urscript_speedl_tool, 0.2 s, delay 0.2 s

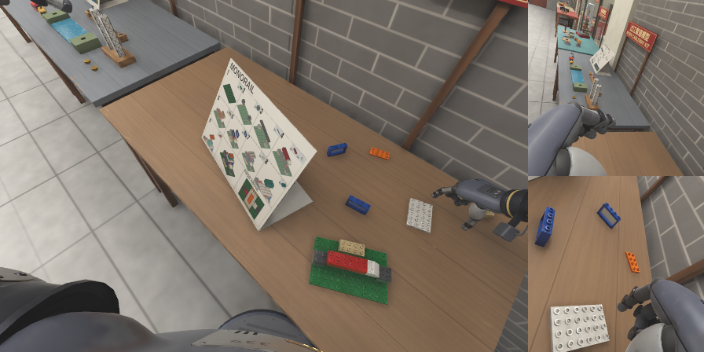R 487 590 301, 6 100 7, -44 -3 90, 58, tips 15 -3 125, 15 96 126, 7 43 74, -10 40 66, -21 39 59. L -278 121 370, 54 56 63, 72 8 -69, 96, tips 15 12 123, 21 -106 124, 4 -106 125, -13 -107 122, -28 -104 102. Base. Head 13 55. Camera 681, 0 82 57, 100 0 0

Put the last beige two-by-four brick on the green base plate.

speedl(in_tool([-0.226, -0.016, 0.063, 0.14, -0.25, 0.68]), a=5) # right
rq_move(102) # right
set_thumb([0.000, 0.000, 0.000]) # right
set_index([0.000, 0.000, 0.000]) # right
set_middle([0.000, 0.000, 0.000]) # right
set_ring([0.000, 0.000, 0.000]) # right
set_little([0.000, 0.000, 0.000]) # right
speedl(in_tool([0.000, 0.000, 0.000, 0.00, 0.00, 0.00]), a=5) # left
rq_move(0) # left
set_thumb([0.000, 0.000, 0.000]) # left
set_index([0.000, 0.000, 0.000]) # left
set_middle([0.000, 0.000, 0.000]) # left
set_ring([0.000, 0.000, 0.000]) # left
set_little([0.000, 0.000, 0.000]) # left
set_base([0.000, 0.000, 0.00])
set_head([0.00, 0.00])
